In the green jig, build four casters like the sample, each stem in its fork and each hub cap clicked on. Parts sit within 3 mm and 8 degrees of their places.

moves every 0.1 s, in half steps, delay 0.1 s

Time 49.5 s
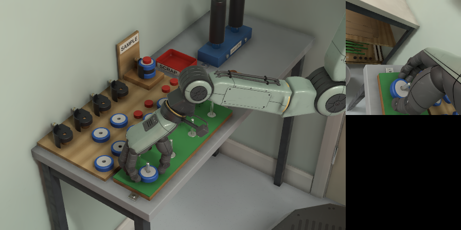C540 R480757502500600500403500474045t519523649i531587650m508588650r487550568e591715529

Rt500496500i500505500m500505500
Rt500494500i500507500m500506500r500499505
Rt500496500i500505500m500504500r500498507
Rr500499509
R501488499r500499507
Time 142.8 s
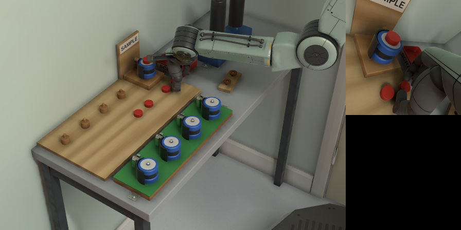C540 R498762600500600500492500600010t522535628i524576630m508553588r487548579e586692542

R547456432499510499500t501505498m500500496r500500496
R554462422499512499500t500505498i501494498m500500496r500500497
R554466419501512499500t500506498m500500496r500500497
R555470417500510497500t500508497i501491497m500500496r500501497
R555472420499510499500m500500496r500501497
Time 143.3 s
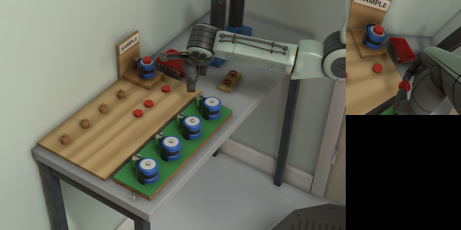C540 R511751581500600501501499600009t523536628i524576630m508553581r487548573e601695534

R550478429499510499500
R543486439497508497500m500501497r500501497
R531496455497506497500
R519502471
R508502486t501508497m500501499r500502498
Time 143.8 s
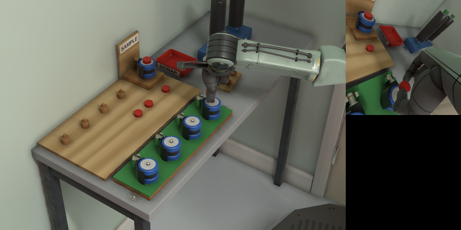C540 R522746564500600501508499600009t522536628i524575630m508554577r487550569e610695533

hold
hold
R500502500
R499510501
R497516503
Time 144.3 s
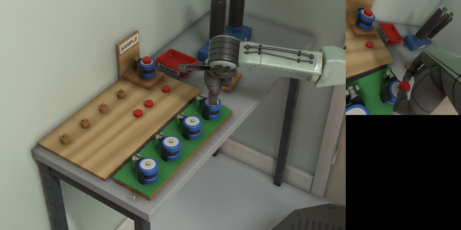C540 R523747563500600500508500600010t523536628i524575630m508555576r487552567e610695533

R499514501
R500512500
R500512500
R500512500
R500508500
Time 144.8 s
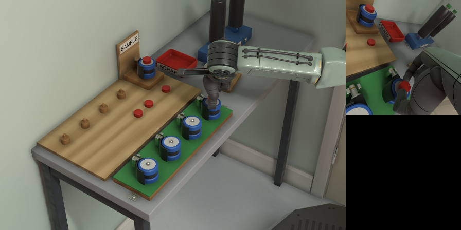C540 R522751563501600500508500600010t523536628i524575630m508555576r487552567e610695533

hold
R500502500
hold
Rt500506498i501493498
Rt500502499i500498499
R500504500t500499500i500501500
hold
Rt500498500i500501500
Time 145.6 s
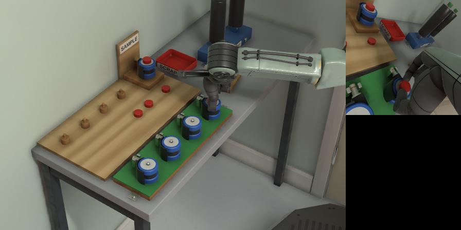C540 R522752563500600500508500600011t522535628i524576630m508555576r487552567e610695533

R500500500i500501500
R500498500t500496500i499503500
R500490500t500493501i499508500m500499504r500498504
R500482497t500495500i499507500m500498508r500497507
R500480486t500498500m500498509r500497508
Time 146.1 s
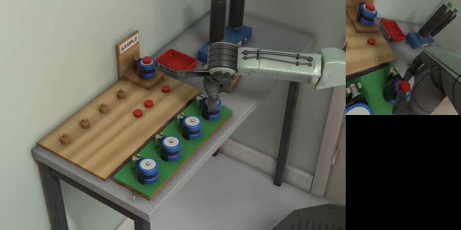C540 R522750563500600500509500600020t522529629i523582630m508554578r487551569e610695533

R498484473i500501500m500499508r500499507
R497494468m500500505r500500505
R499504469m500500503r500500504
R501512482m500500502
R501518496
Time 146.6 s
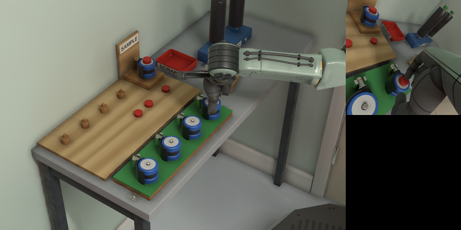C540 R522748556500600500508500600021t522528628i523585630m508552588r487549579e609695532

R504524501i500500501
R506532503
R509536503i499501504
R508540500
R507540498i499504507
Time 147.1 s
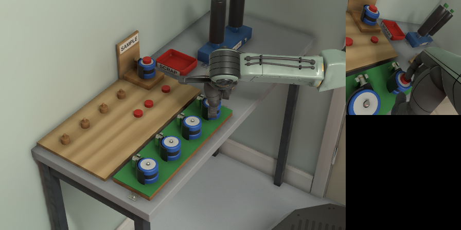C540 R522750557499600503509498600019t522528628i524581625m508552589r487549580e610695532

Ri498505509
Ri498506510
Ri498507511
R506534497i497508511
R506514497i497509511
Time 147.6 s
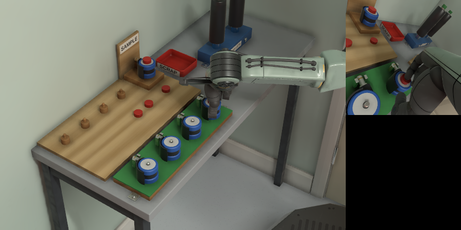C540 R522750557498600504509496600019t522528628i524581626m508552589r487549580e610695532

R506494500
R495486514
R478484532494502497500i498508505
R455488551497504500500
R439492566499506501500i501497496
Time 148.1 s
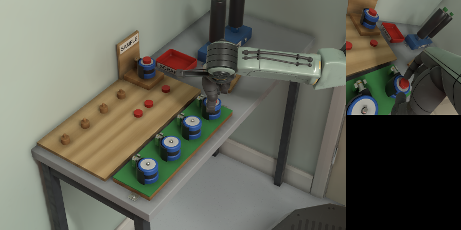C540 R519746561500600500509500600023t522528628i521590637m508552589r487549580e604695532

R432500573500506500500i502495494
R430504575500506500500
R430508575500506500500i501498497
R435510573501506501500i500499499
R441512566
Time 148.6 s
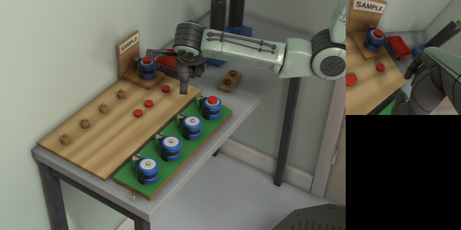C540 R500747582501600499515501599020t522529628i523584630m508552589r487549580e583691538

R450512554501502501500
R465512538501502501500
R478512523
R490508510
hold
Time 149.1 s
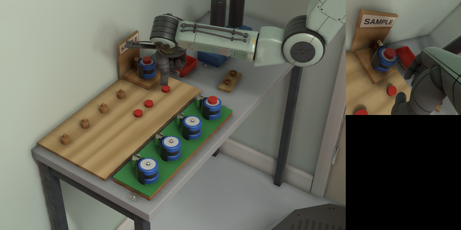C540 R490751593500600499517501599020t522529628i523584630m508552589r487549580e573687542

hold
R500524500
R499548501
R499556501
R499550501
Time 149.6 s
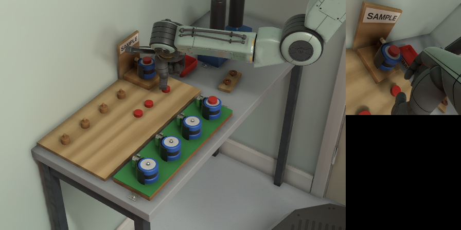C540 R490758593500600500517500599020t522529628i523584630m508552589r487549580e571686542

R500534500
R501518499t500501500i500498500
R501508499t500504500i501495500
R500504500t500504500
R500504500t500504500i501495500
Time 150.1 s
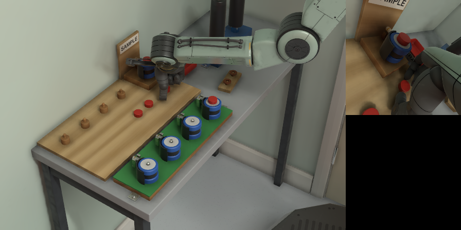C540 R490765593500600500517500599016t522531628i523581630m508552589r487549580e570686543

Ri500495500
Rt500502500
Rt500502500i500496501
R501498499t500500499i500499500
R505484488t500503498i500496498m500500497r500500498
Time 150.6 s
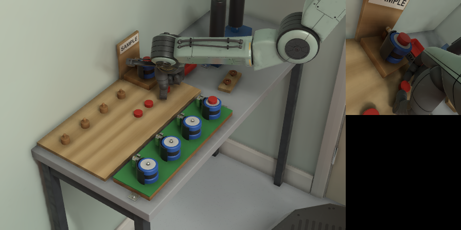C540 R490765593500600500517500599011t522534629i524576631m508552589r487549580e570686543

R509468476t500506498i501494497m500500496r500500496
R517460453500498500500t500503499i500497498
R526462431m500500496r500500496
R531466420501496499500t501503498i501496498m500500496r500500497
R531468414501494499500t501504499i501494498m500500496r500500497
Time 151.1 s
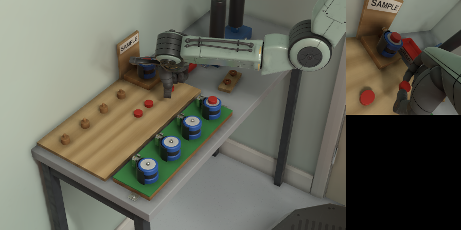C540 R495756581499600500516500599009t522536628i524575630m508552584r487549575e581690536

R532472413499494499500t500504498i501493497m500500496r500501497
R532474413m500500496r500501497
R532478413499496499500t500507498i501491497m500500496r500501497
R532480413499496499500m500501497r500501497
R527484421499496499500
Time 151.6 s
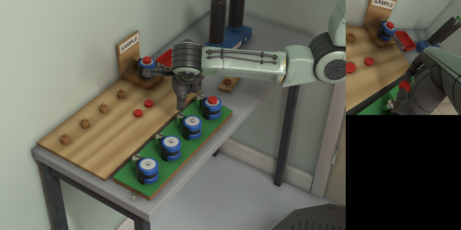C540 R504748556500600501511499599008t523536628i524575630m508552578r487550570e591693531

R523490434499496499500
R517498453m500501499r500501499
R512502470
R505502486t500506498i501492497
Rt500503499i501495498
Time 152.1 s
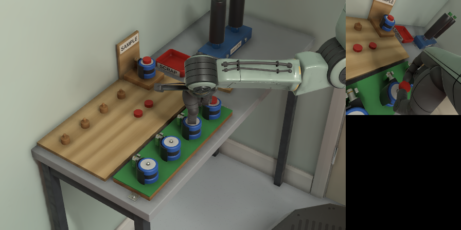C540 R509746543500600501509499600009t522536628i524575630m508554576r487551568e594694529

Ri501496498
Rt501502499m500500501
R500502500
R499510501
R497516503
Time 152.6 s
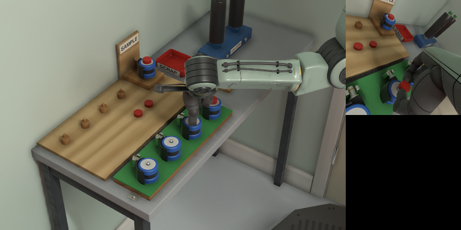C540 R508747542500600500509500600010t523536629i524575630m508554576r487551568e594694529

R497514503
R499512501
R500512500
R500512500
R500508500
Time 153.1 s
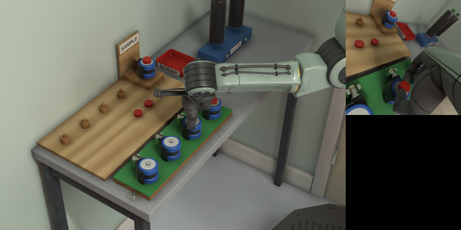C540 R508751543500600500509500600010t523536629i524575630m508554577r487551568e594694529

hold
Rt500503499
Rr500500501
R500502500t499502499i500497499
Rt500501500i500499500r499500500
R500504500t500499500i500501500r500500499
hold
R500502500t500499500i500501500
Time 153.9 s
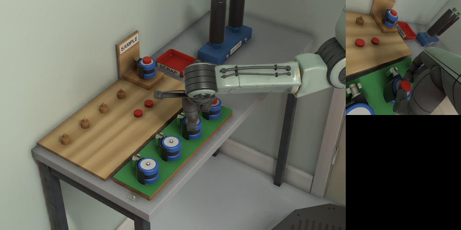C540 R508752543500600500509500600011t523535629i524576630m508554577r486551568e594694529

R500500500t500498500i500501500
R500498500t501496500i500503500
R500490500t500492501i499508500m500499504r500499504
R501482499t500495500i499507500m500498508r500497507
R500480486t499498500i499504500m500498509r500497508
